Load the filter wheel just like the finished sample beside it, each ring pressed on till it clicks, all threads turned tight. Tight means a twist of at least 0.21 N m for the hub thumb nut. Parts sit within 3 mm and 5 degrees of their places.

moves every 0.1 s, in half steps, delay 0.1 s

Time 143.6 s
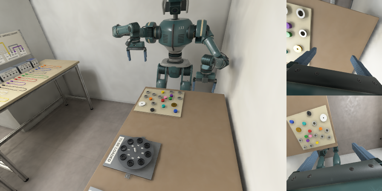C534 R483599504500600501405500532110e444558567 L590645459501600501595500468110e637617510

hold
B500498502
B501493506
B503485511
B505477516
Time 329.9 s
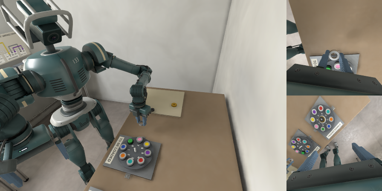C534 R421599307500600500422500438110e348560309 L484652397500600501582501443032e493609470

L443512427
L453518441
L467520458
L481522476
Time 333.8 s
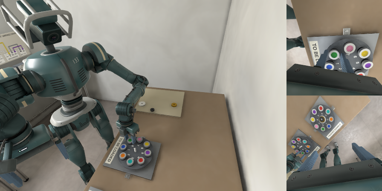C534 R421599307500600500422500438110e348560309 L469661379499600501582501443040e486615451

L499482502
L502470510500500500524
L506466531
L511468559
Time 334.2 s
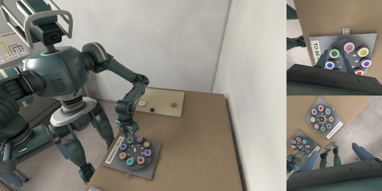C534 R421599307500600501422500438110e348560309 L469658379500600500582500443042e488613451

L515476585
L516486601
L516494609
L517498612
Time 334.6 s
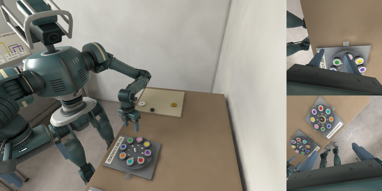C534 R421599307500600501422500438110e348560309 L472652395500600500582500443064e492611466

L518500613
L520500612
L520502612
L518502613
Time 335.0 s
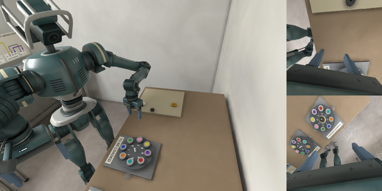C534 R421599307500600501422500438110e348560309 L476652422500600500582500443064e491603498

L518500613
L518502610
L518506610
L518514608
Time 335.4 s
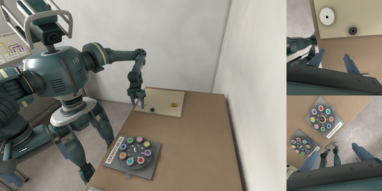C534 R421599307500600501422500438110e348560309 L480652442500600500582500443064e485589517

L517522602
L515530585
L512538561
L508538538
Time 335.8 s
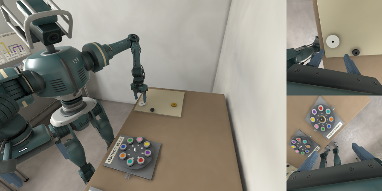C534 R421599307500600501422500438110e348560309 L483656463500600500582500443064e475568530

L505532519
L501522508
hold
hold
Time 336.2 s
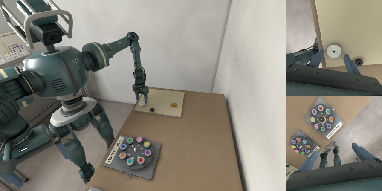C534 R421599307500600501422500438110e348560309 L484663468499600500582501443064e474566530

hold
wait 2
L501510498
L501520498
L500524500
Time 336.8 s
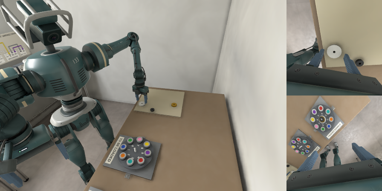C534 R421599307500600501422500438110e348560309 L484664468500600500582501443064e475568530

L500522500
L500518500
L498510499
L500504500
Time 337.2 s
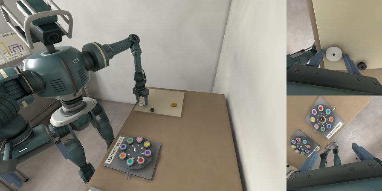C534 R421599307500600501422500438110e348560309 L484668468499600500582501443064e476570529

hold
hold
L500500500
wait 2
L500500500500500500482
hold
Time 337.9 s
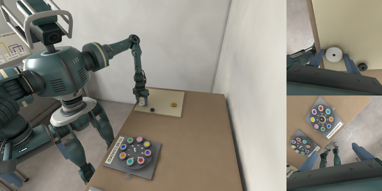C534 R421599307500600501422500438110e348560309 L484669468500600500582501443064e476571529

hold
hold
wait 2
L500494500500500500493
L500480500500500500504
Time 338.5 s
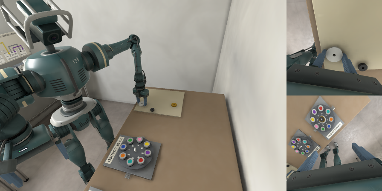C534 R421599307500600501422500438110e348560309 L484669468500600500582501443050e476571529

L499462494
L497446487
L497440466
L495444437
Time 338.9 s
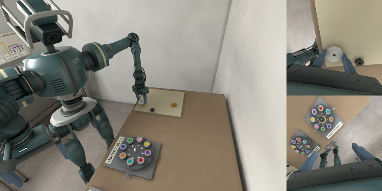C534 R421599307500600501422500438110e348560309 L484662467500600500582500443050e475567530

L494456410
L494472394
L492484387e556616416
L491492384e552606398
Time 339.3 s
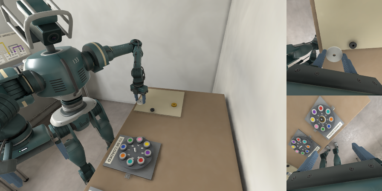C534 R421599307500600500422500438110e348560309 L483652450499600500582501443050e481581523

L491498384
L493500386
L491500384
L491500384
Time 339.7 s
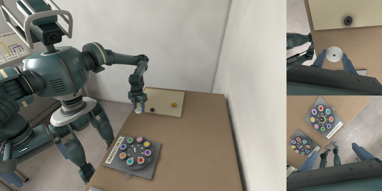C534 R421599307500600500422500438110e348560309 L481651423499600501582501443050e492604493

L491500384
L491500384
L490500386
L491500384
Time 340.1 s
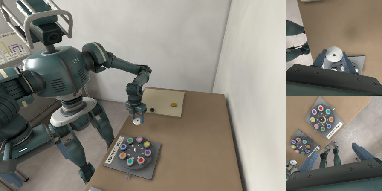C534 R421599307500600500422500438110e348560309 L480652402499600501582501443050e493610474

L492500387
L492500393
L493502404
L496504419
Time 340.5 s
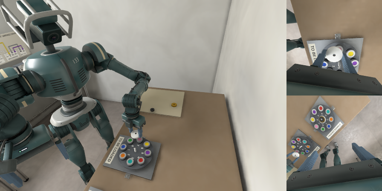C534 R421599307500600500422500438110e348560309 L478652378499600501582501443050e489610451

L495504439
L499506460
L499504479
L500504490
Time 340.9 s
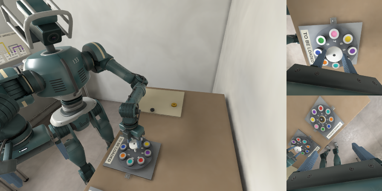C534 R421599307500600500422500438110e348560309 L477652365500600501582501443050e485608438

L500502497
hold
hold
hold
L499504502
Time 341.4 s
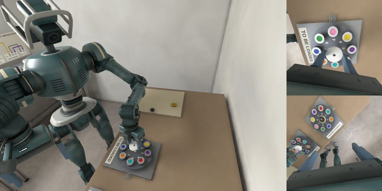C534 R421599307500600501422500438110e348560309 L477653364500600500582501443050e485608437

L499508502
L502512501
L502512501
L500512500
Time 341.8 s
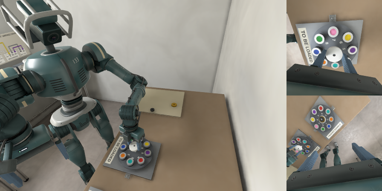C534 R421599307500600501422500438110e348560309 L477654364500600500582501443050e485609438

L500512500
hold
hold
L500500500
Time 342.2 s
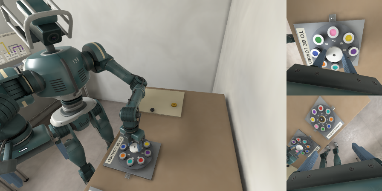C534 R421599307500600501422500438110e348560309 L477657364499600501582501443050e484610438

hold
L500502500
L500512500
L500522500
L500528500
L500526500
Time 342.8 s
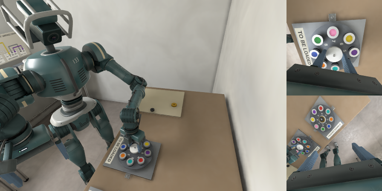C534 R421599307500600501422500438110e348560309 L477659364499600501582501443050e484611438

L500520500
L500512500
L500506500
hold
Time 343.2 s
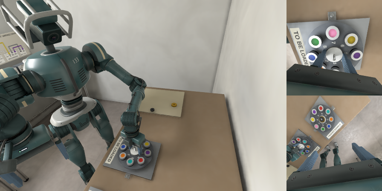C534 R421599307500600501422500438110e348560309 L477663364500600501582501443050e483612439

hold
L500502500500500500510
L500502500500500500509
hold
hold
